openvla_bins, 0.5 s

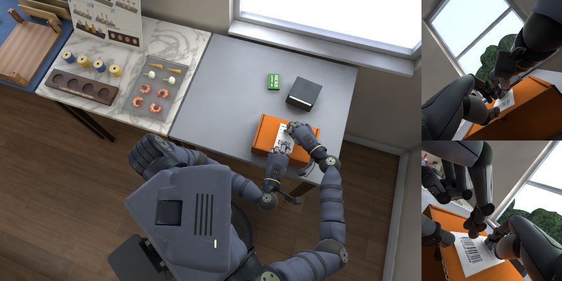R 322 -39 1140, -28 -25 93, -44 -83 -36, 0, tips 13 49 121, 22 50 126, 4 53 126, -12 46 121, -27 48 110. L 289 45 1089, 28 -43 85, -17 85 49, 14, tips 15 -33 124, 24 -61 125, 6 -61 125, -10 -40 66, -22 -40 59. Base. Camera 2010, -7 -34 -94

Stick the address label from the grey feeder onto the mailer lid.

128 126 124 128 128 128 0 128 128 128 128 128 128 128 128 128 128 128 128 128 128 128 121 126 127 133 132 133 37 128 128 128 128 128 128 128 128 128 128 128 128 128 128 128 128 128 128
